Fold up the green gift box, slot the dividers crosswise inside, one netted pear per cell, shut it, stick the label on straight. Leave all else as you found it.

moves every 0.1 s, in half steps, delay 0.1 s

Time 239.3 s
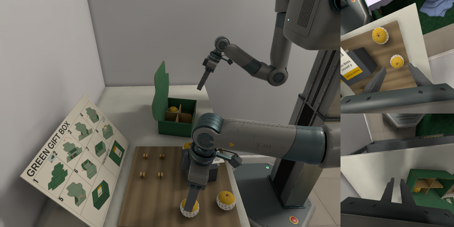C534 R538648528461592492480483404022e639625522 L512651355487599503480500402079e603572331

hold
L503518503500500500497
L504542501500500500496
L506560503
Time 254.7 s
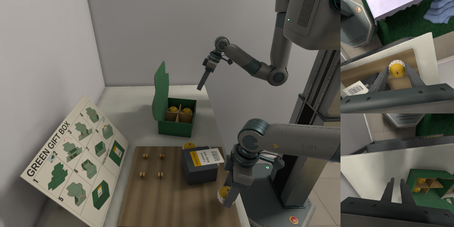C534 R538648527461592492480483404022e639625522 L543655360486599503480500402058e623560319

L477420560
L461454595
L451478618
L446492632
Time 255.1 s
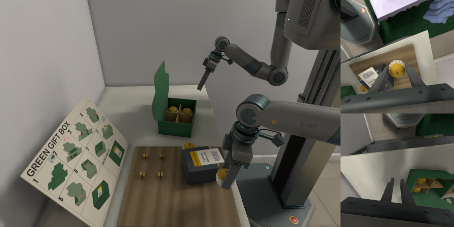C534 R538648528461592492480483404022e639625522 L540643370487599503480500402058e616565323

L443496635
L442496637
L443496635
L443498638
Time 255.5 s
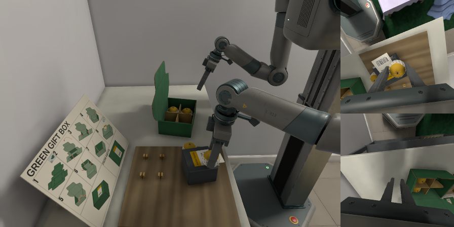C534 R538648528461592492480483403022e639625522 L530643391487599503480500402058e602579336

L443498638
L443498638
L443496638
L445496637
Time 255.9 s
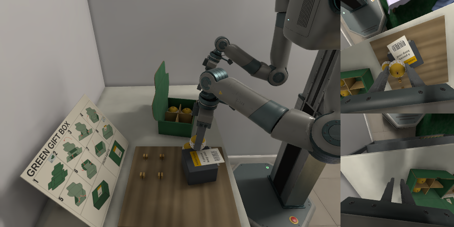C534 R538648528461592492480483404022e639625522 L521643412487599503480500402058e587588353

L445496637
L445498637
L443498638
L443498638e423504622
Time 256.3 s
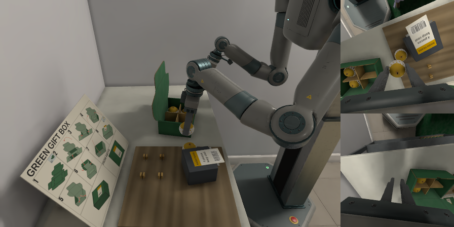C534 R538648528461592492480483404022e639625522 L512643434487599503480500402058e574592372

L443496638e427496623
L445496637
L446498635
L451508624
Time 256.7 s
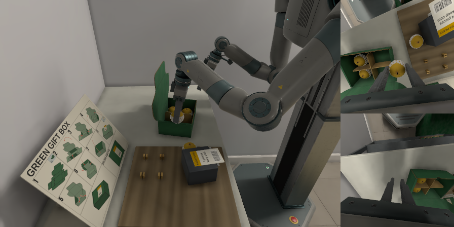C534 R538648528461592492480483404022e639625522 L502643456487599502480500402058e563591392

L458520608
L472550572
L485576540
L496596513
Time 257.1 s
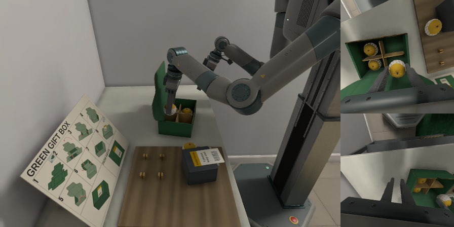C534 R538648528461592492480483404022e639625522 L496648472487599502480500402058e559591407

L501600501
L503592497
L503576497
L503550500
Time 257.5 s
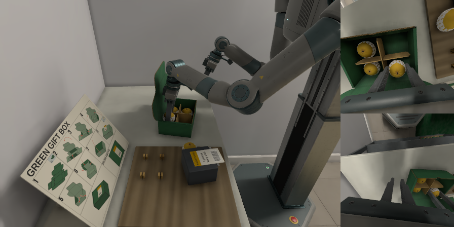C534 R538648528461592492480483404022e639625522 L495664473487599502480500402058e563595410

hold
hold
hold
hold
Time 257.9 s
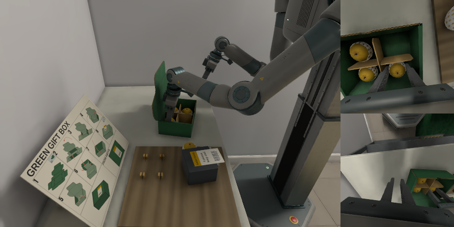C534 R538648528461592492480483404022e639625522 L495668473487599503480500402058e564596410

hold
hold
L501498496
hold
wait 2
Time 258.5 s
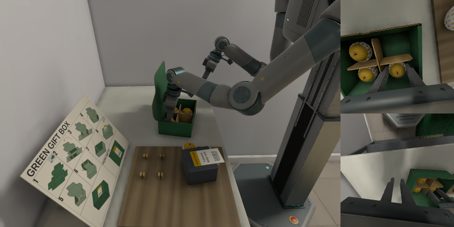C534 R538648528461592492480483404022e639625522 L495668473486599503480500402058e564596410

hold
L503500500500500500508
hold
hold
L503498500
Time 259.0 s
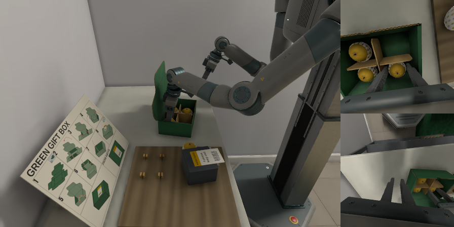C534 R538648528461592492480483404022e639625522 L495669472487599503480500402066e564596410

L503474500
L503432500e482480484
L501392499500510500500e471466473
L503370494500526500500
L512384475500544500500
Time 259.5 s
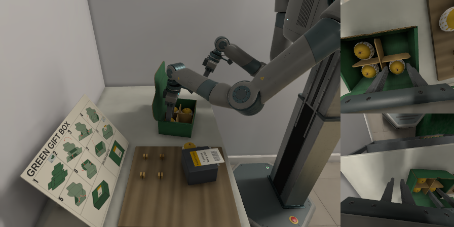C534 R538648528461592492480483404022e639625522 L495658473486599503478500403066e561592406

L526418445500556500500
L540454415500560500516
L552482390499562499500
L557496379499564499500
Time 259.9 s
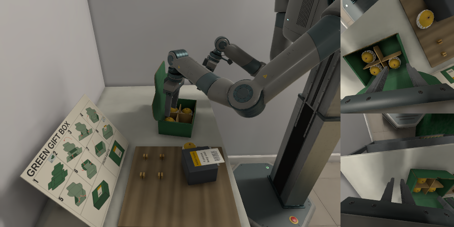C534 R538648528461592492480483404022e639625522 L499646464487599507451500413081e561588391

L560504373500564497500
L561506372501564499500
L561508372501564499500
L561514374500564500500
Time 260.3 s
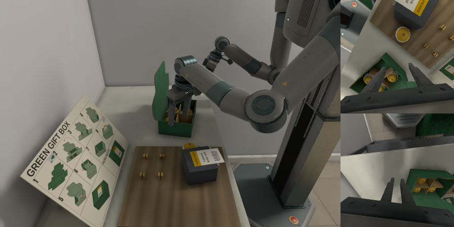C534 R538648528461592492480483404022e639625522 L508646444491599511423500436082e569585368

L560526376500564500500
L550528399500554500500
L533520435
hold
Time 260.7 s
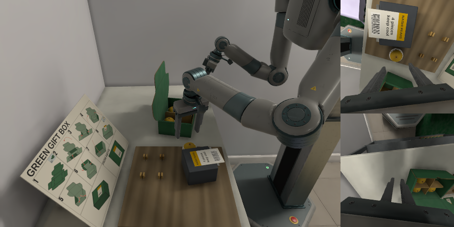C534 R538648527461592492480483404022e639625522 L516650425494599513407499464082e578580353

L507502493499506499500
hold
hold
hold
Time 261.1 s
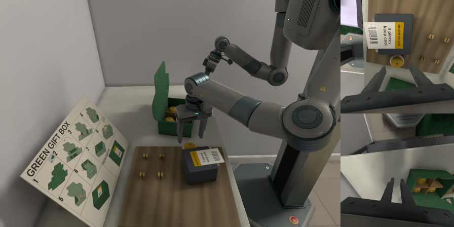C534 R538648528461592492480483404022e639625522 L518651423495599513405500468082e579580352

hold
hold
L502498504
hold
hold
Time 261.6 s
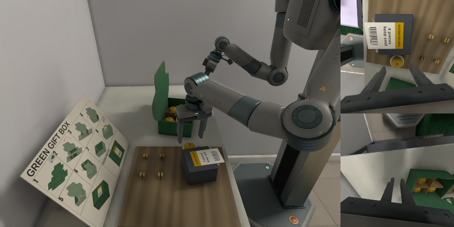C534 R538648528461592492480483404022e639625522 L518651423496599513405500468082e579580352

hold
hold
L501520501500500500497
L503542503
L503560503500500500497
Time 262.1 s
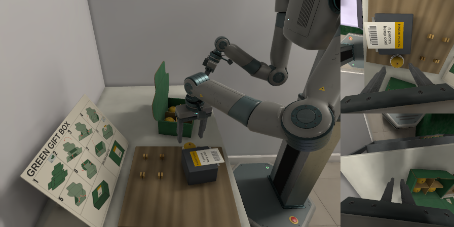C534 R538648528461592492480483404022e639625522 L517652423496599513405500468079e579581353

L502564504
L500560503500500500497
L501552501
L501536501500500500497
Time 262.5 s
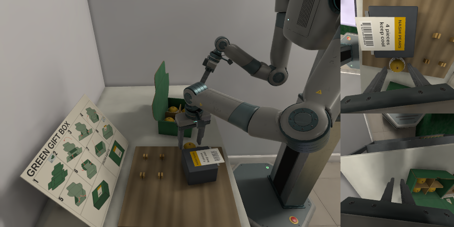C534 R538648528461592492480483404022e639625522 L517662423496599513405501468073e580585356

hold
L503504503500500503500
hold
hold
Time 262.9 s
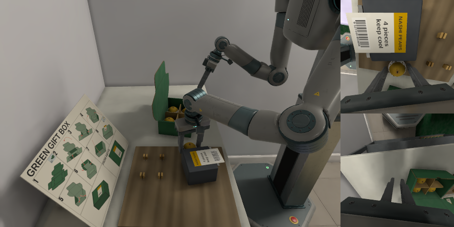C534 R538648528461592492480483404022e639625522 L517666423496599513405500468070e581586356

L501498501500500500497
L501498501500500500496
hold
L501498501500500500497
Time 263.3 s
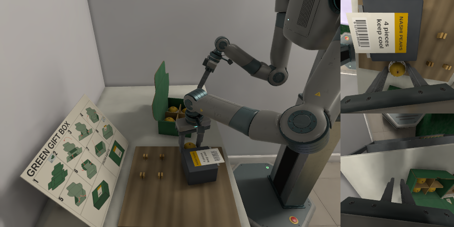C534 R538648528461592492480483404022e639625522 L518666423495599513405500468066e581586356

hold
L501498501500500500497
hold
L501498501500500500497
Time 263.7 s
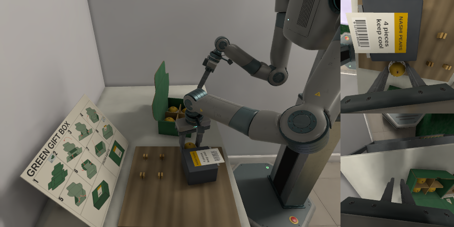C534 R538648528461592492480483404022e639625522 L517666423496599514405500468060e581586356

hold
L501498501500500500497
hold
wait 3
L501458501
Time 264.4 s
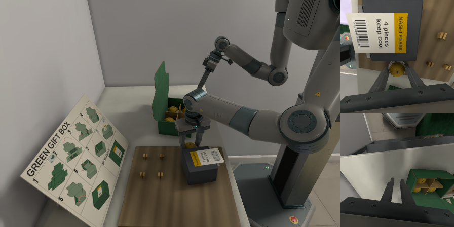C534 R538648528461592492480483404022e639625522 L517666423496599514405500468056e581586356

L501418501500498500500e484466479
L500380503499486501500
L502370510499470501500
L502394542500450500500
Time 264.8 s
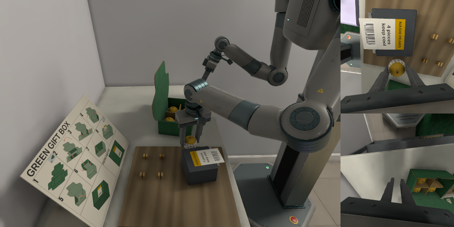C534 R538648528461592492480483404022e639625522 L517652423494599513407500463056e579580352

L498426579500432500500
L492462618501422499500
L489482639500418500500
L489494650500416500500
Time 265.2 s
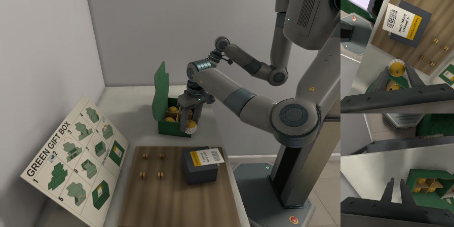C534 R538648528461592492480483404022e639625522 L516643438490599510428500430056e573585363

L492500653500416500500
L493506649500416500500
L493516635500422500500
L497544598500444500500
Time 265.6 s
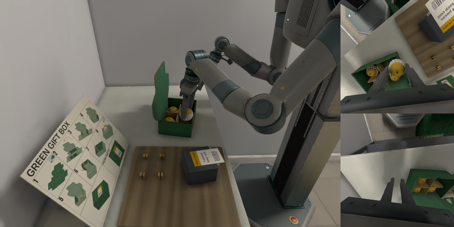C534 R538648528461592492480483404022e639625522 L514644461487599505467500406056e568594388

L498572558
L501596525
L502604507
L503598500
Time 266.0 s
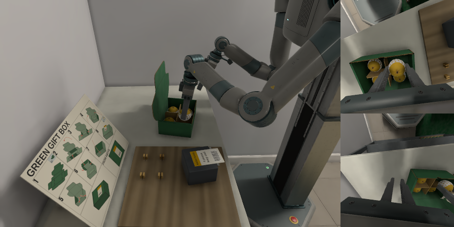C534 R538648528461592492480483404022e639625522 L514655469487599502480500402056e569598397

L503582497
L501552499e510508501
L503526500
hold
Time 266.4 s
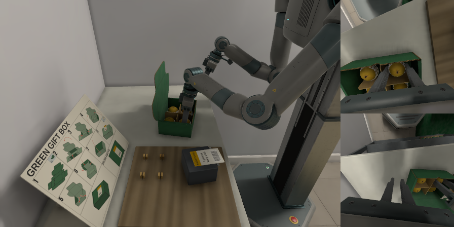C534 R538648528461592492480483404022e639625522 L514668469487599503480500402056e573602398

hold
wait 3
L503498497
hold
hold
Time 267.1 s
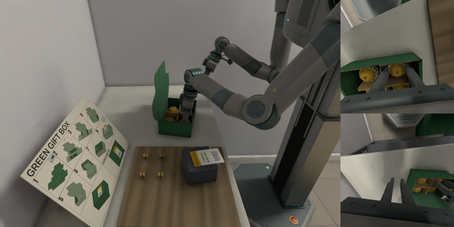C534 R538648528461592492480483404022e639625522 L514668469486599503480500402056e573602398

L501500499
hold
hold
L501500499500498500510
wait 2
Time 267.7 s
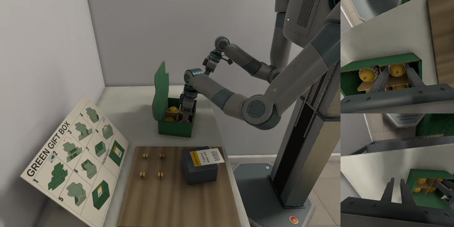C534 R538648528461592492480483404022e639625522 L514668469486599503480500402065e573602398

hold
L501490501
L503454500
L501410499501504501500
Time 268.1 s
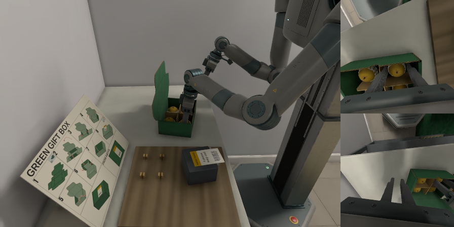C534 R538648528461592492480483404022e639625522 L514667469486599503480500402066e573602398

L497376492507520510500
R498494496501500501478 L494366483515538519497
R481468477506494508500 L476376467521556525500
R458436454511490518500 L461392453525566526500
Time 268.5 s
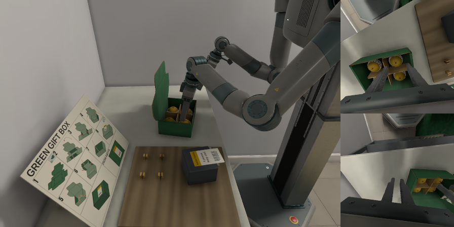C534 R537647527460591492481483403000e639625522 L513648467480597512465504406063e571597388

R439410436514484524500e448502512 L444408440526572524497
R433400428517482526500e437500515 L434418430528574523500
R431396428518482528500e428498510 L428424428528574523497
R432396426517482529500e427494490 L426424427528574526500
